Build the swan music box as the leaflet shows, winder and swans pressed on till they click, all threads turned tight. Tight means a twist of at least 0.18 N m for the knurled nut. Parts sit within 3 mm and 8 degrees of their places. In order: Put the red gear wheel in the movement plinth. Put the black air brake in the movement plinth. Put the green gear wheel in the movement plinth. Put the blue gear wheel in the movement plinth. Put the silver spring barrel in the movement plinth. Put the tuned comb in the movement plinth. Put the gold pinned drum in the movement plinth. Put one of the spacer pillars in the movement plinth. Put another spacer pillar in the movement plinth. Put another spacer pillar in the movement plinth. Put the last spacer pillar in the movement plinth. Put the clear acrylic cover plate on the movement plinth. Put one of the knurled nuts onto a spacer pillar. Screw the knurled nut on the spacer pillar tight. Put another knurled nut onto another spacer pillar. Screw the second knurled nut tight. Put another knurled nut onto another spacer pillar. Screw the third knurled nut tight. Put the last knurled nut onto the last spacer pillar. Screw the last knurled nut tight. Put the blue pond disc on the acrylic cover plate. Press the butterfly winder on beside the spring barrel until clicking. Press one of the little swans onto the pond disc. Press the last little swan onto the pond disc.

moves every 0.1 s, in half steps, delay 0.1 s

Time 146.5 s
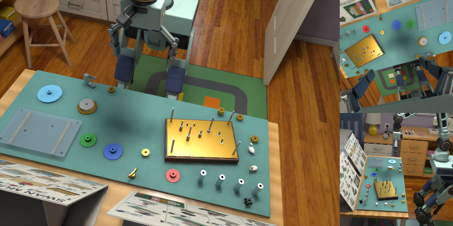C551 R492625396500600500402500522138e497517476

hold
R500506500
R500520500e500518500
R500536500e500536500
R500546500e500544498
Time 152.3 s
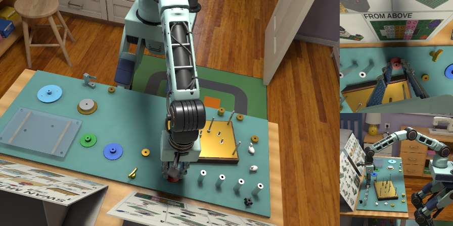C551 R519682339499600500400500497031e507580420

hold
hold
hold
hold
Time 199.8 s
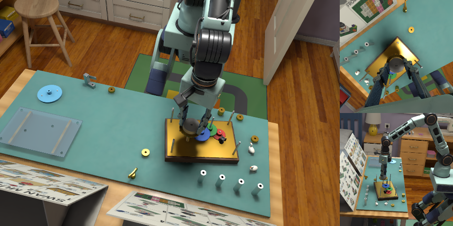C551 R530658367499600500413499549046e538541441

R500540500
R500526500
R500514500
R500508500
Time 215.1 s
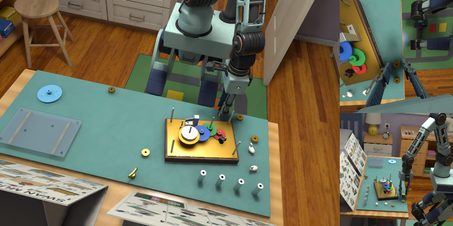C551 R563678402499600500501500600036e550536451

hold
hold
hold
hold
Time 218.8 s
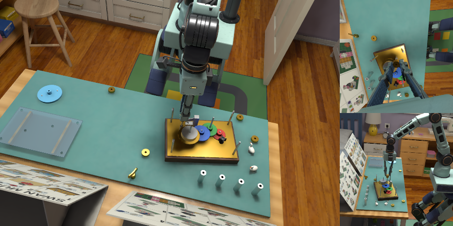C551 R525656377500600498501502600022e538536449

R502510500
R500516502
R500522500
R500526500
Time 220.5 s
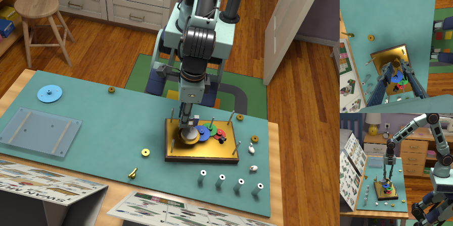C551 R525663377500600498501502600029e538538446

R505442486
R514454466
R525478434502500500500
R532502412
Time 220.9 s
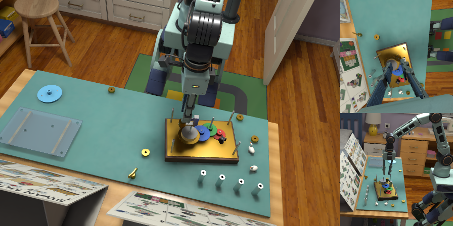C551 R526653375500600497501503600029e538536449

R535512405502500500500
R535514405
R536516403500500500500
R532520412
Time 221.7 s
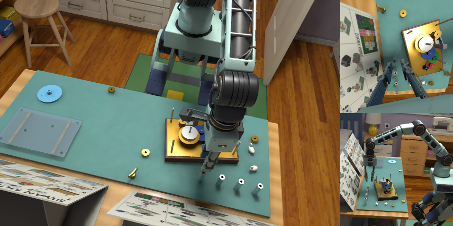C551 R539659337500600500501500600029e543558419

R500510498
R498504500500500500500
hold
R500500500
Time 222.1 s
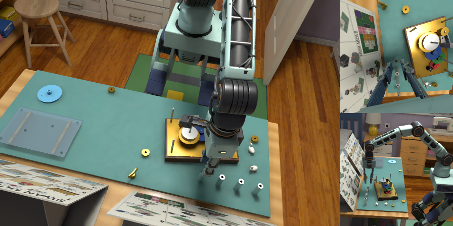C551 R540662336500600500501500600029e543560418

hold
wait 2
R500518500
R500536498
R500544498
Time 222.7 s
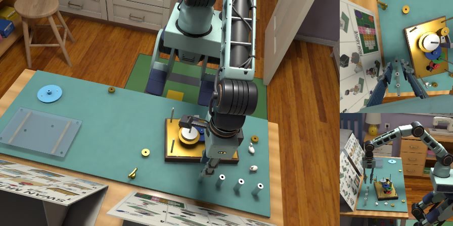C551 R540663336500600500501500600029e543560418

R500538500
R500534502
R500528500
R500516500
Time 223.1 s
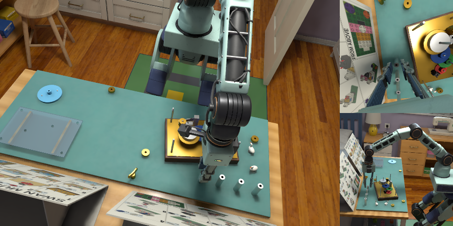C551 R540672336500600500501500600029e543564415

R500508500
hold
hold
R500500500500500500471
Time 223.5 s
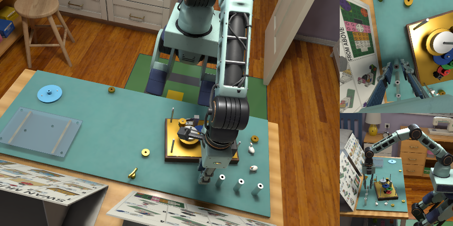C551 R540675336500600500501500600029e543564414

hold
hold
hold
hold
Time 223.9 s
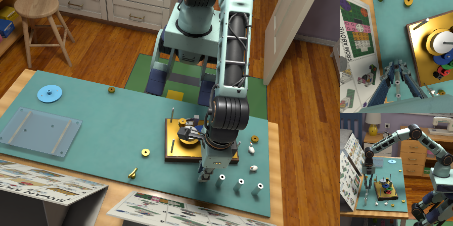C551 R540675336500600500501500600015e543564414

hold
hold
hold
R500480500
R498458500
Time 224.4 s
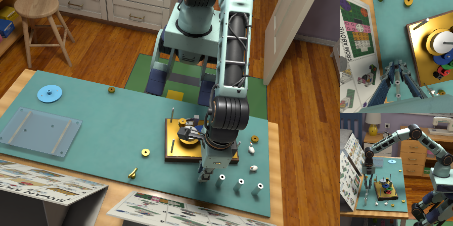C551 R540674336500600500501500600015e543565414

R498442500
R497438503
R492436508
R483436514
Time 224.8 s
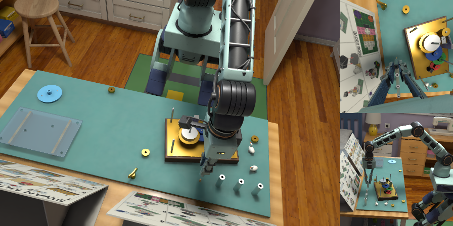C551 R539663336500600500501500600015e543560418

R467438526
R454444540
R440450551
R434460559
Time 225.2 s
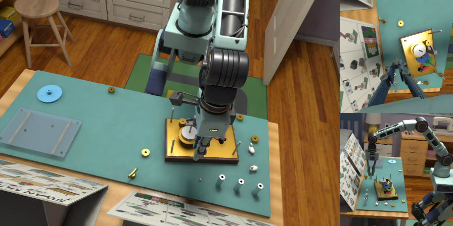C551 R531649343500600499501501600015e541552426

R435474557
R447488546
R468504528
R483512514
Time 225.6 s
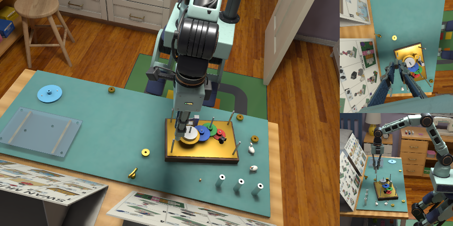C551 R519644355500600499501501600015e536544436

R493512504
R498508500
hold
hold
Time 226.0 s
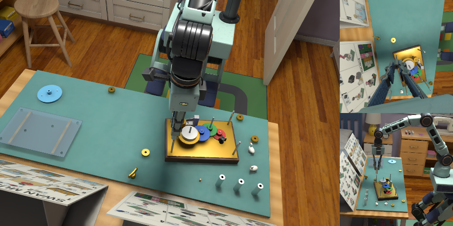C551 R517646356500600500501500600015e535544436

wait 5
R500502500
R500506500
R500508502
R500508502
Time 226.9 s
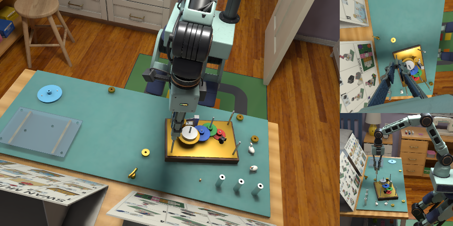C551 R517647356500600500501500600015e535544436

R500508500498500500500
R500512498
R500520500
R500530500
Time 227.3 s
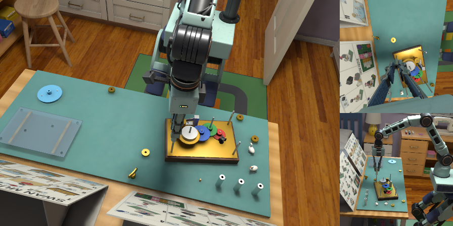C551 R517649356500600499501501600015e535544435

R500542500
R500550500
R500552500
R500552500
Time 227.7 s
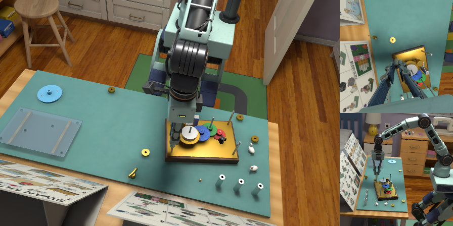C551 R517657356500600499501501600015e535546432

R500540500
R500526500
R500514500
hold
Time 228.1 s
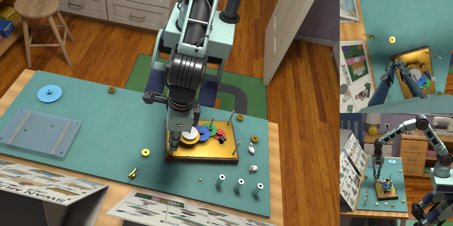C551 R517667356500600499501501600015e535549429

R500502500
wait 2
R500502500500500500510
R500502500500500500507
hold
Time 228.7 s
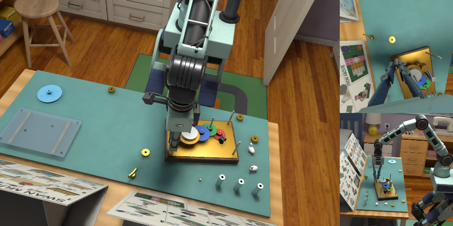C551 R517667356500600499501501600016e535550428

hold
R500488500
R500470500
R502452500
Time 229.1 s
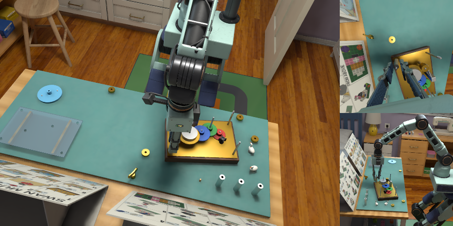C551 R517667356500600499501501600024e535549429

R504440499
R518446490502500500507
R543466473
R566494458
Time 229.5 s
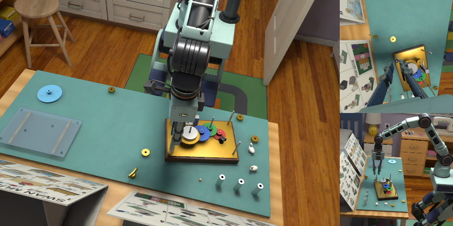C551 R519655355500600499501501600022e536546433

R579516450
R586526447
R586528449
R581526452
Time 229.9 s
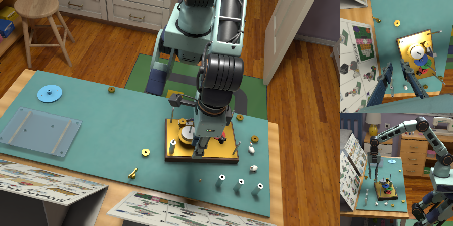C551 R535657345500600500501500600029e542552425

R568522457
R552516467
R534510478
R518506490
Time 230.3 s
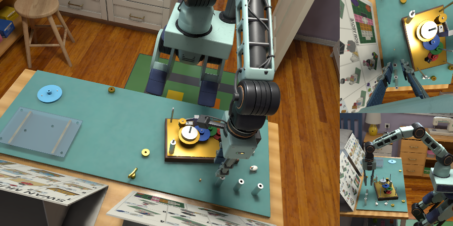C551 R550662335499600501501499600029e549561417

R507502494
R503500497
hold
R500500500
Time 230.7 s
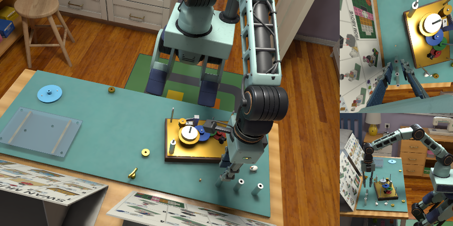C551 R553662333500600500501500600029e550563416

hold
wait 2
R500518500
R500536498
R501544498502500500500
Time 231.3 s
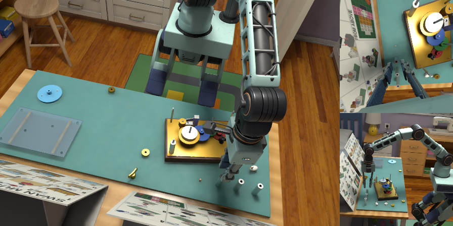C551 R553665333500600500501500600029e550563416

R500540498
R500532500
R500526502
R500516500
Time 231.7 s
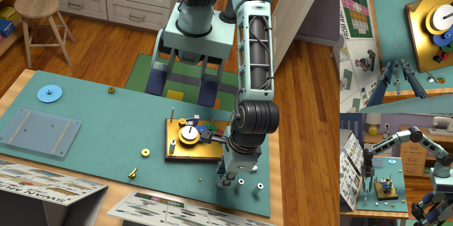C551 R553673333500600501501499600029e550567413

R500508500
hold
hold
R500500498500500500471
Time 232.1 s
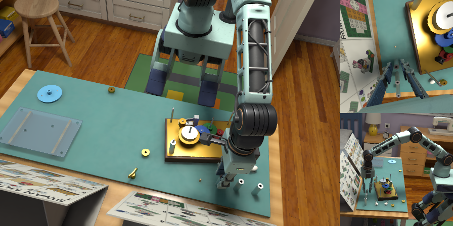C551 R553675333500600501501499600029e550568413

hold
R500500500
hold
hold
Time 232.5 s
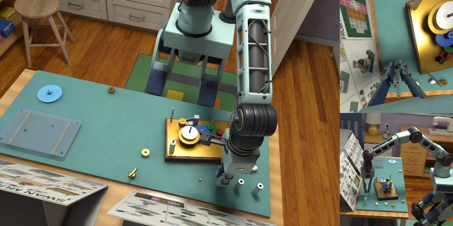C551 R553675333500600501501499600015e550568413

hold
hold
hold
R500480500
R500460500
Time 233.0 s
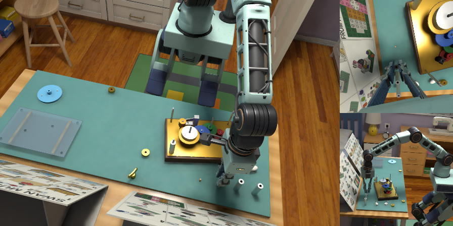C551 R553674333500600501501499600015e550568413

R500444500
R500438502
R504434507500498500500
R508434515500494500500
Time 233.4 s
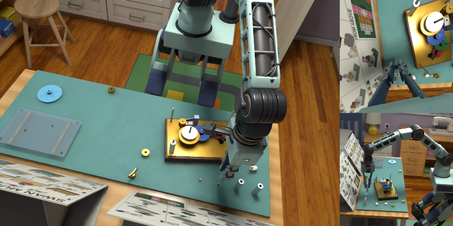C551 R553662333500600500501500600015e550564416

R514438525500492500500
R522442540502488501500
R534452558502480501500
R542464572502476500500
